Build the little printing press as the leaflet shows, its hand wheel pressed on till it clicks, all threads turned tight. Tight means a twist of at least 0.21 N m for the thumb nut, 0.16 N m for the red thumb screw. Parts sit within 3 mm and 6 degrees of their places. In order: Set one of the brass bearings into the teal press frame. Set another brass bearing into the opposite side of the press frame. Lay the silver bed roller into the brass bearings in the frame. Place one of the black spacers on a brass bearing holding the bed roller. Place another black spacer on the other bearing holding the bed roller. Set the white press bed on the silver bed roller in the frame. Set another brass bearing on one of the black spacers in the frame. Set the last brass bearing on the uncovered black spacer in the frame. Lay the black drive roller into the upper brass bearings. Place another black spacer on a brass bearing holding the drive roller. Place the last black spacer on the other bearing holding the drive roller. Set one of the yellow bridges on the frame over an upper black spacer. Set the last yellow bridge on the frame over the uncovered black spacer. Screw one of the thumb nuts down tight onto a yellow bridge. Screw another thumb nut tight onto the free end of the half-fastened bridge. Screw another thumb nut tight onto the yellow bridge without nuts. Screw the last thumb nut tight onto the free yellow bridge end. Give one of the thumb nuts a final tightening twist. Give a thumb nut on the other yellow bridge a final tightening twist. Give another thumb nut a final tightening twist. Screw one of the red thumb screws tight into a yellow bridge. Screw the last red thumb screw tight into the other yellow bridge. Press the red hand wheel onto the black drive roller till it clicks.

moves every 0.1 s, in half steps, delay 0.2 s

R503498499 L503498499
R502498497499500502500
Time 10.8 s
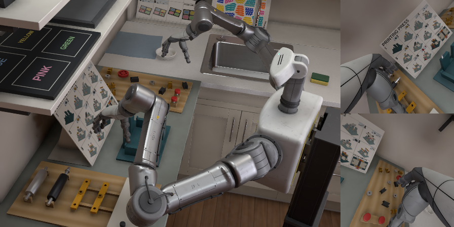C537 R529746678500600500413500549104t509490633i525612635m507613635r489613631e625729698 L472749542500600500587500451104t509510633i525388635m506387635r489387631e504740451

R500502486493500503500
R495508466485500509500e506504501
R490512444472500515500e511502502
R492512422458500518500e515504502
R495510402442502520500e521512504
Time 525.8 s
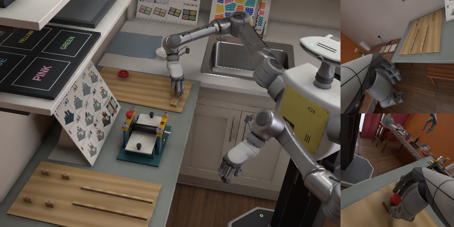C537 R534800691500600500524500403031t515527634i526575635m506574636r489544571e606723726 L575766512500600500585500553030t515472634i525426635m507427635r489426631e646730451

hold
Rt500506498i499498499m500498499r500500499
Rt501513496i499495498m500494497r500500497
Rt501517495i499493498m500492497
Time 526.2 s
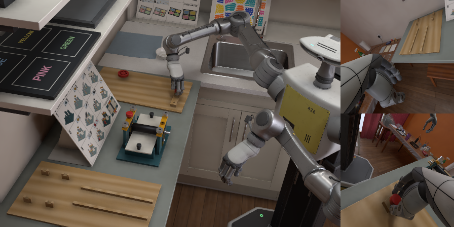C537 R534800691500600500524500403025t515529634i526570635m506570636r489544571e606723726 L575766512500600500585500553030t515472634i525426635m507427635r489426631e646730451

Rt501517495i499492498m500491497r500500497
Rt501518495i498491498m500490497r500500497
Rt501519494i498490497m500489496r500500497
Rt501520494r500500497
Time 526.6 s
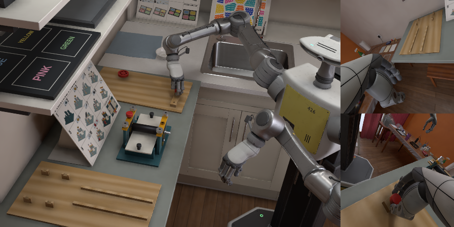C537 R534800691500600500524500403022t516532633i526570635m507570635r489544568e606723726 L575766512500600500585500553030t515472634i525426635m507427635r489426631e646730451

Rt501519494r500501497
R503496499t501519495i499491498m499490496r500501497
R503482499t501518495r500501497
R504462498t501517495i499492498m499491496r500501498
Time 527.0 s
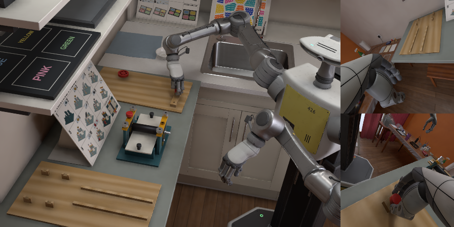C537 R534800691500600500524500403022t515531634i526569635m507569635r489544564e606723726 L575766512500600500585500553030t515472634i525426635m507427635r489426631e646730451

R503432492t501516496r500501498
R500408481500496500500t500514496i499493498m500492497r500501499
R495404452500486500500t500513496i499494498m500493497
R485414422500474500500t500513496e449488487
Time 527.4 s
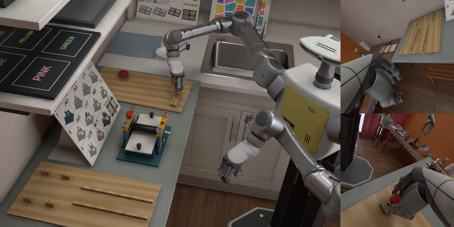C537 R534792690500600500524500403022t515531634i526569635m506569635r489546561e608722726 L575766512500600500585500553030t515472634i525426635m507427635r489426631e646730451

R480432400500462500500t500512497i499495499m500494498
R479448390500454500500t500513497
R479458390498450499500t500514496i499494498m500493497
R480464388498446499500t500514496
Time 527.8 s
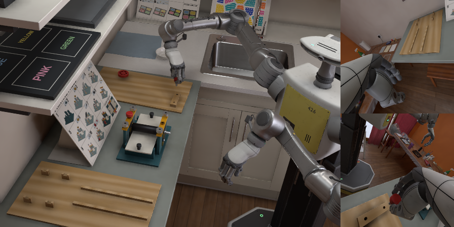C537 R531774676499600500541501409022t515531634i526569635m506569635r489546560e600719724 L575766512500600500585500553030t515472634i525426635m507427635r489426631e646730451

R480468388500446500500t500512496m500493497
R482470390500446500500t500513497
R482474390498444499500t500514496
R480476388500444500500t500517495i498493498m500491497
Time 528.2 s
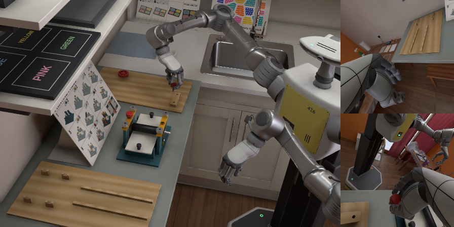C537 R526767652500600501572501431022t515531634i526569635m506569635r489546560e578709712 L575767512500600500585500553030t515472634i525426635m507427635r489426631e646730451

R479480387500446500500t500517495e410458387
R480482388500448500500t500517495i499492498e418460378
R480488386499448502500t500517495e426470373
R480496388499452502500t500516495e435484374
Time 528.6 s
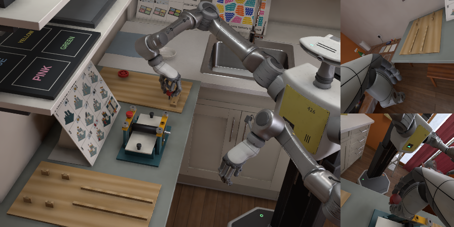C537 R522762628500600501594500467022t515531634i525569635m507569635r489546560e558700691 L575767512500600500585500553030t515472634i525426635m507427635r489426631e646730451

R485510403500464500500t500516496i498493499e449498390
R490524425499476502500t500515496i498494498m500492497e463506413
R493528458499486502500t500514496
R498522485t500513497i499494498m500493497
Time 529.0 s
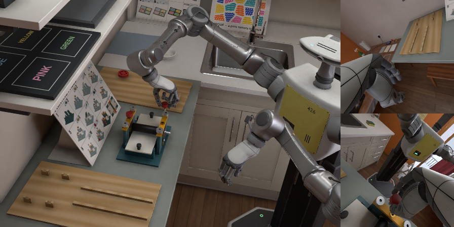C537 R517762604500600501600500500022t515531634i526569635m507569635r489546560e545695665 L575767512500600500585500553030t515472634i525426635m507427635r489426631e645730451

R503512499t499512497i499495499
Rt499513497
Rt500513496
Rt499513496
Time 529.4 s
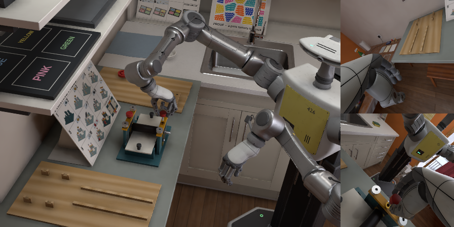C537 R516767599500600501600500507022t515531634i526569635m507569635r489546560e542697659 L575766512500600500585500553030t515472634i525426635m507427635r489426631e645730451

Rt499512497
R502502497502500501500t499512497
R503506495503500502500t499513497i499494498
R503510495t499513496
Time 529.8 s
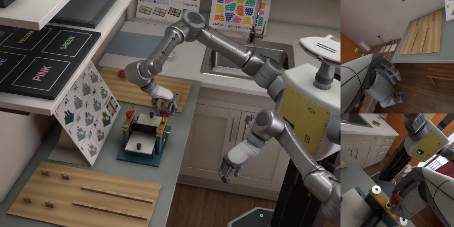C537 R516767599500600500600500506022t515531634i526569635m507569635r489546560e542697659 L575766512500600500585500553030t515472634i525426635m507427635r489426631e645730451

R502514497502500501500t499513496
R504514498t499514497
R503510499t499515496m499492497
R503506499t500517495i499493498
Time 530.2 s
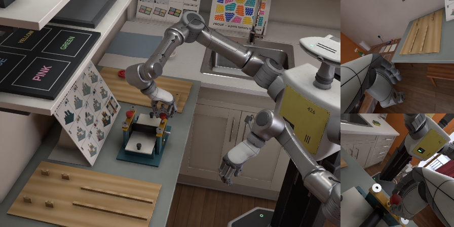C537 R516769598499600502600501506022t515531634i525569635m507569635r489546560e541698658 L575766512500600501585500553030t515472634i525426635m507427635r489426631e645730451

Rt499516496
Rt499515496
Rt499514496i499494498
Rt499514496
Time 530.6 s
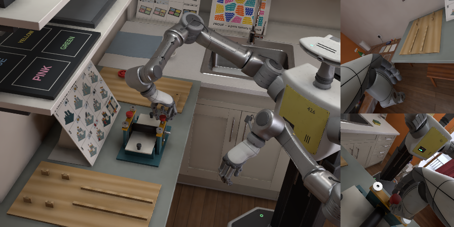C537 R515772598499600502600501506022t515531634i526569635m506569635r489546560e540699657 L575766512500600500585500553030t515472634i525426635m507427635r489426631e645730451

Rt499514496
R503500499t499514496i499494499
R503504499498500499500t499514496
R503508499t499514496
R503508499496500500500t498513496
R503506499496502500500t498512496m500493497
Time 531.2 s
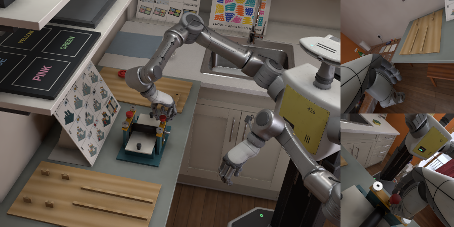C537 R515772598499600502600501506022t515531634i526569635m506569635r489546560e540699657 L575766512500600500585500553030t515472634i525426635m507427635r489426631e645730451

R503502499497516501500t498511497
R502502497500534500500t498511497i499494498e505496510
R502502497500570500500t498513497i499493498
R501500498500602500500t498514496e528494567
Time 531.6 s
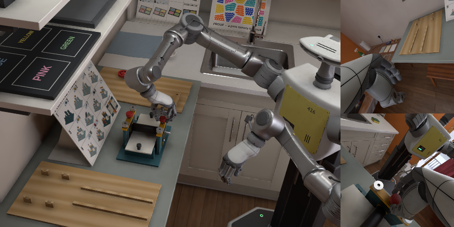C537 R516773598500600500600500502022t515531634i526570636m506569635r489546560e540700659 L575766512499600500585500553030t515472634i525426635m507427635r489426631e645730451

R502500501499618502500t498515496i498492498m500493498
R503500499499622502500t498515496e551490591
R503500499497620501500t498515496
R500502500497616501500t498515496
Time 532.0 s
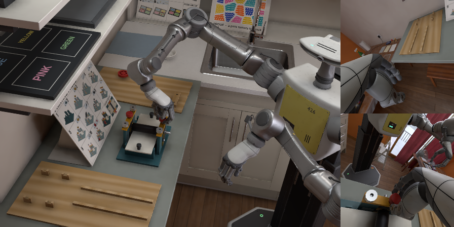C537 R515774598499600501580501440021t515531634i526570635m506568634r489546560e547698672 L575766512500600501585500553030t515472634i525426635m507427635r489426631e645730451

R500502500497600501500t498515496i499493498m500494498e549498561
R501502498497584501500t498514496m500495498
R501502498497576501500t498513496i499494498
R503502499498574503500t498513497e523522535
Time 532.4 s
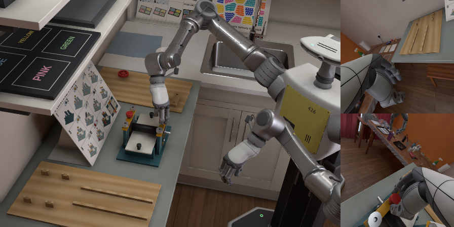C537 R515774598500600502510502401021t515531634i526569635m506567634r489546560e558697689 L576766512499600501585500553030t515472634i525426635m507427635r489426631e646730451

R504502498498574503500t498513497m500496499e511534531
R504500498499574502500t498516496m500495499e502534520
R503502499499580502500t498517495i498494498m500495498
R504502498499592502500t498516496
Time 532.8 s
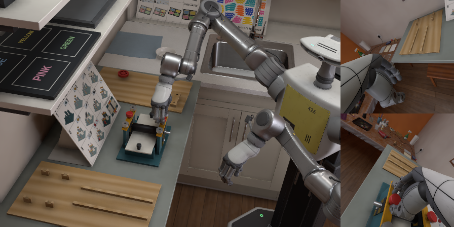C537 R515774598500600501456501410022t515530634i526568635m506567634r489546560e563701697 L575766512500600501585500553030t515472634i525426635m507427635r489426631e645730451

R504502498499604502500t498515496i499494499m500496498
R502502497499612502500t498516496
R502502497501618503500t498516495m500495498
R502502497501620503500t498515496
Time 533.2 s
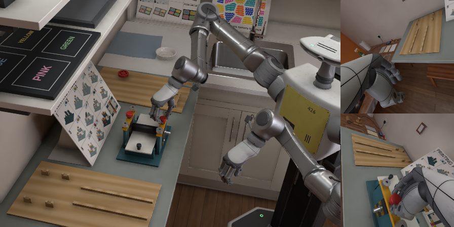C537 R515774598501600500415501448022t515530634i526569635m506567634r489546560e560702694 L575766512500600500585500553030t515472634i525426635m507427635r489426631e646730451

R500500496503614502500t498514496m500496499e445460378
R500500496504584500500t498514496i499495498
R500500496504546500500t498510498i499497499m500497499
R501498498502506501500t500503500i500499500m500499500
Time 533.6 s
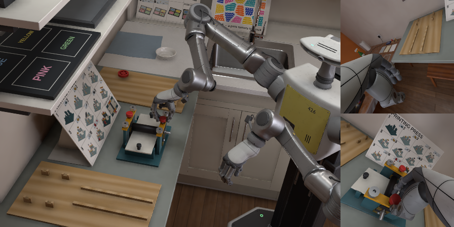C537 R516774598500600498408501539022t515530634i526568635m506567634r489546560e549696674 L575766512499600500585500553030t515472634i525426635m507427635r489426631e645730451

R501498498502470501500t500499500i500500501m500500499
R502498497500428500500i500501500e523518562
R504500498500396500500m500500499
R506498501499382502500t500499500i500502500m500501500
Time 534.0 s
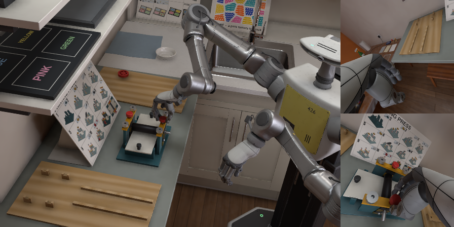C537 R516774598500600500412500548024t515529634i526569636m506568635r489546560e547695670 L575767512500600501585500553030t515472634i525426635m507427635r489426631e645730451

R507498504497380501500t500497500i500504500m500502500
R502498504497386501500t499496500i500504500m500504500
R501496503497392501500t500498500
R502496501497402501500i500503500r500499502
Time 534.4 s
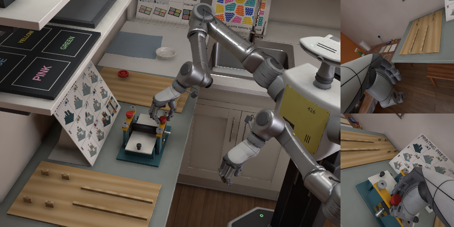C537 R516774598501600501405501469028t515527634i526571636m506571634r489546560e557702691 L575766512499600501585500553030t515472634i525426635m507427635r489426631e646730451

R500496500496414500500m501502501r500499506e510492506
R500498500497420498500r500497507
R500496500498420499500r500498507
R503496499500420500500m500501500r500499505
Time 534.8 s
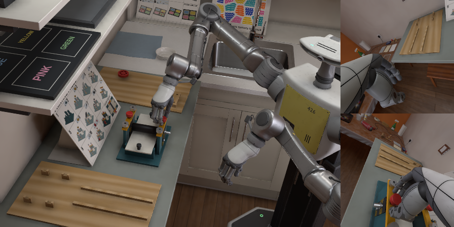C537 R516774598500600501450501413034t514525634i526575635m506574635r489545563e564704699 L575766512500600501585500553030t515472634i525426635m507427635r489426631e646730451

R504494498500420500500e461508461
R504496498499406497500
R504498498500390496500r500500501
R503494495499380497500
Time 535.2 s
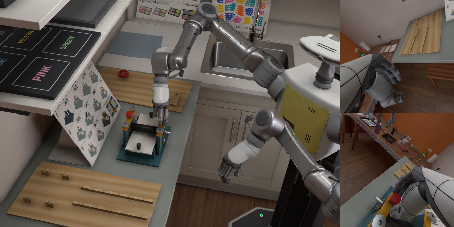C537 R515774599499600501499501400035t514525634i526576635m507576635r489543570e559702694 L575766512500600500585500553030t515472634i525426635m507427635r489426631e645730451

R503496495501378498500t500501500i499499500m500499500
R505498496501378498500t501504500i499495500m500496500
R505498496504382498500t501505500i500495500m500495500
R506498499504408498500i500498500m500495500e462510417
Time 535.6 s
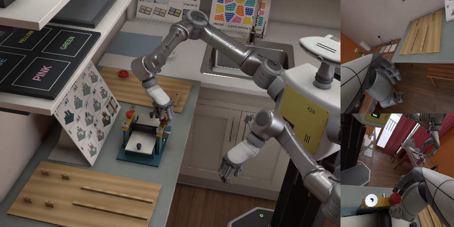C537 R515774598498600499579501439035t514525634i526576635m507576635r489543571e546706677 L575767512500600500585500553030t515472634i525426635m507427635r489426631e645730451

R506498499504442498500t501503500i500500499m500496500
R504496500503482499500t500501500i500497500m500499500
R503498502502518501500t500507498i499494499m500497498r500500498
R503498502502560501500t501514496i499491498m500494497r500500497
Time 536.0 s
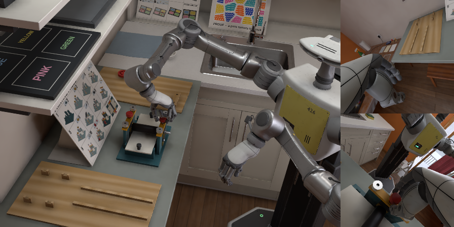C537 R515774598500600499600500501026t515530634i526573635m507571635r489543571e539708663 L575767512500600501585500553030t515472634i525426635m507427635r489426631e645730451

R503498502502598501500t501517495i499490497m500492497r500500497e529490563
R503498502500616500500t501518494i499489497r500500497
R503498502498622499500t501519494m499493497r500500497
R503498502497622501500t501519494r500500497e561488590
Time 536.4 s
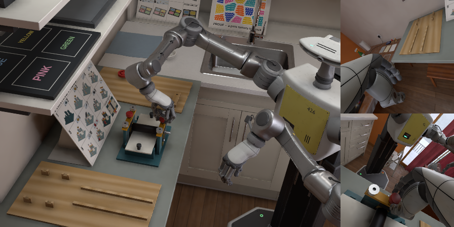C537 R515774598499600501593501463022t516532633i526571635m507569634r489543569e542707670 L575767512500600501585500553030t515472634i525426635m507427635r489426631e645730451

R503498502497620501500t501519494r500501497
R504498500497608501500t501519494m500494498r500501497
R504498500497594501500t501518494r500501497
R506500499499586502500t501518494r500501497
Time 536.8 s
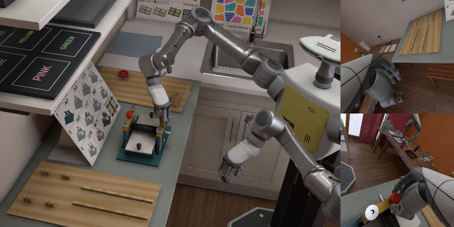C537 R515774598500600502530502405021t516532633i527571635m506568634r489544565e554704689 L575766512500600501585500553030t515472634i525426635m507427635r489426631e646730451

R507500497499584502500t501518494m500495498
R507498497496584502500t501517495r500501499
R505498496496586502500t501517495m500496499r500502499
R505498496499592502500t501517495
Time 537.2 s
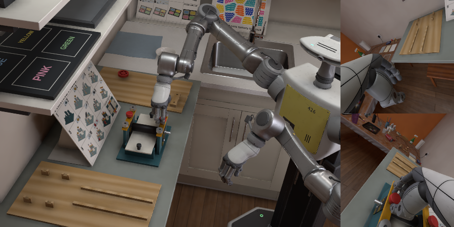C537 R515774599501600502472502404021t516532633i527571635m506568634r489545561e562705698 L575766512500600501585500553030t515472634i525426635m507427635r489426631e646730451

R506498494499600502500t501516495i498491497e467494463
R504500493501608503500t501516495m500497499e448486436
R503498492501616503500t501515496i498492498e432484410
R501498494502620501500t501517495i498492498e427478390
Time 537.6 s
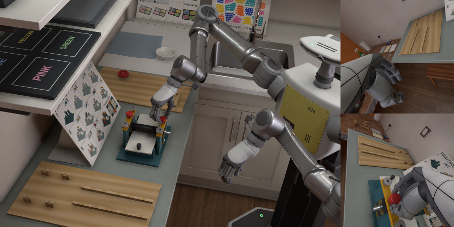C537 R516774599501600500414501449021t516532634i526570635m506568634r489547560e560706697 L575766512500600500585500553030t515472634i525426635m507427635r489426631e646730451

R500498493502620501500t501518495m500497499
R500498493503596502500t501518494
R499498494503562502500t501516495i499493498
R500498496502522501500t500507498i500497499m500499499
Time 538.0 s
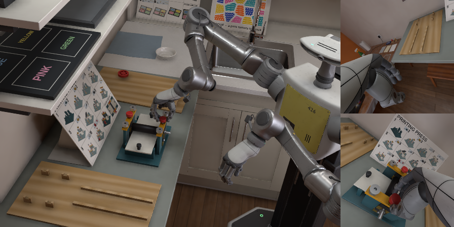C537 R516774598501600499406501533022t515531634i525570635m506567634r489547560e547702678 L575766512499600500585500553030t515472634i525426635m507427635r489426631e645730451

R499498497502488501500t500499500i500501500m500499500e503496499
R499498497502480501500m501500500
Ri500501500m501500500
Rt500501500i500502500m500501500
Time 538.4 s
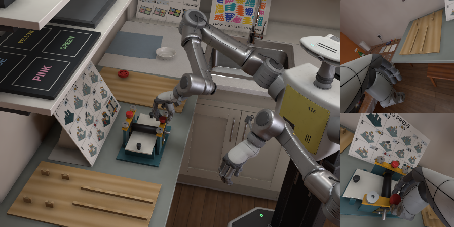C537 R516774598500600500415500552024t515530634i526570635m506569634r489547560e545700671 L575766512500600500585500553030t515472634i525426635m507427635r489426631e645730451

Rt500499500i500502500m499501499
Rt500497500i500504500m499503499
R504498500500498500500i500503500m500503499
R504498500498464499500m500503500r500500501
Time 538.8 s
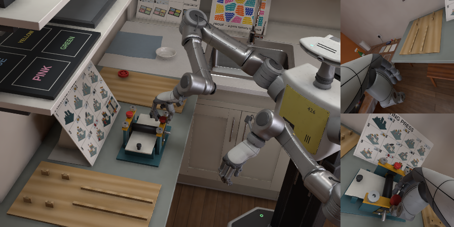C537 R515774598500600500412500548027t515528634i525572635m506570634r489547560e545700671 L575766512500600501585500553030t515472634i525426635m507427635r489426631e645730451

R503498499498416499500m501503501r500498505
R504498505500388500500i500501500r500499505
R506496506499380502500m501502501r500499506
R502496504497384501500r500499505
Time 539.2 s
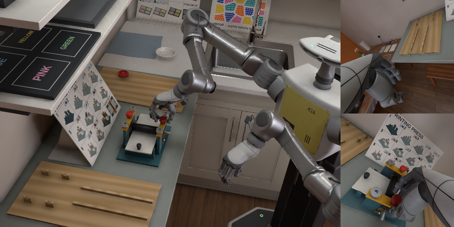C537 R515774597501600500402501521033t514525634i525575635m506574634r489546562e549703680 L575767512500600501585500553030t515472634i525426635m507427635r489426631e645730451

R502498501496390500500r500498505e553504562
R500496500496398500500
R500494500496408500500r500499502
R499496502497414501500
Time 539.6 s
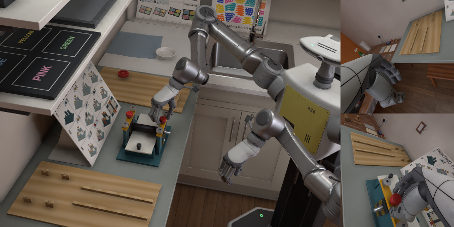C537 R516774598501600502420502440035t514525634i525576635m507576635r489544569e561706697 L575766512500600500585500553030t515472634i525426635m507427635r489426631e646730451

R500496500497416501500
R503496499498418499500
R504494498498416499500
R502494497498406499500
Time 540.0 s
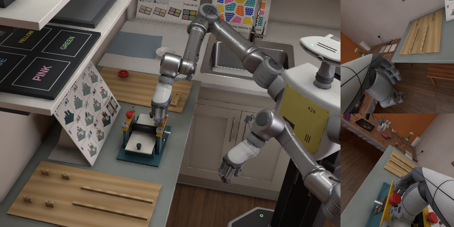C537 R515774599499600501473501404035t514525634i525576635m507576635r489543571e562705698 L575766512500600500585500553030t515472634i525426635m507427635r489426631e645730451

R502494497501392498500
R503496495501382498500
R503496495501378498500i500501500
R504498498502378497500t500503500i500497500m500497500e436518396
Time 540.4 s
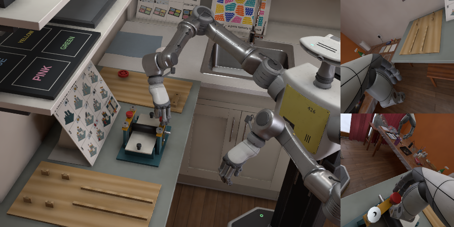C537 R515774599498600500541501409035t514525634i525576635m507576635r489543571e553705688 L575766512499600500585500553030t515472634i525426635m507427635r489426631e645730451

R504498498502380497500t501504500i500496500m500496500
R505496496503402499500m500496500e460510413
R507496497503434499500t500503500i500501500m500499500
R504496500503474499500t500503500m500501500
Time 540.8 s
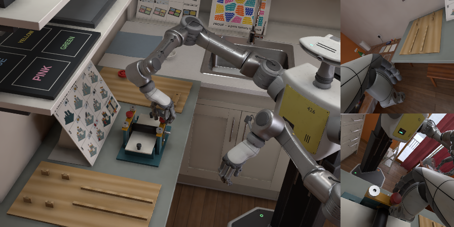C537 R515774598499600499597500475030t515528634i526574635m507574635r489543571e541709669 L575767512500600500585500553030t515472634i525426635m507427635r489426631e645730451

R503498502503510499500
R503498502502552501500i500498500m500498500
R504498500500590500500t500509498i499494499m499494499r500501498e528490558
R504498500500614500500t501517495i499490498m499491497r500500497
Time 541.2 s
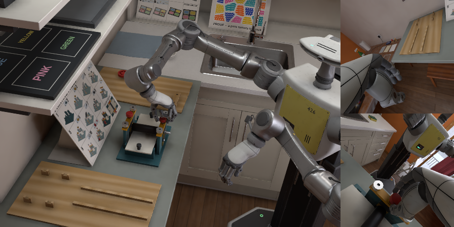C537 R515774598500600500600500498028t515531634i526575635m507573635r489543571e539709664 L575766512499600501585500553030t515472634i525426635m507427635r489426631e645730451

R503496502500620500500t502520493i499490497m500491496r500500497
R503496502497622501500t502521493i499490497m500491497r500500497e560486589
R504496500497622501500t501520493r500500497
R506496501497612501500t501520493r500500497
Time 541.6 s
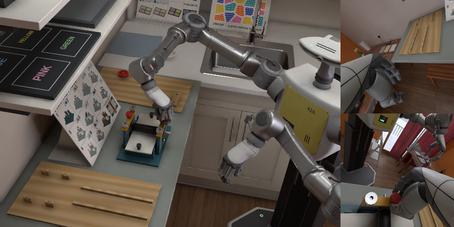C537 R515774598500600502571501430022t516533633i526571635m506569634r489544568e547707680 L575766512500600501585500553030t515472634i525426635m507427635r489426631e645730451

R506496499498598503500t501520494r500501497
R506498499498590503500t501520494i498490498r500501497
R506498499496586502500t501520494r500501497
R505496496496582502500t501520494
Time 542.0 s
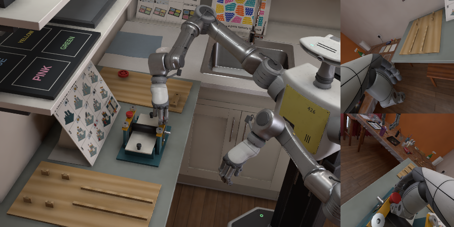C537 R515774599500600502497502400021t516533633i526571635m507569635r489544564e559705695 L575766512500600501585500553030t515472634i525426635m507427635r489426631e646730451

R505496496499584502500t501518494m500493497r500501498
R505498496499592502500t501517495i499492498m500494498
R503498495499602502500t500515495i499493498m500495498r500501499e466496464
R503498495501612503500t500514496i499494498
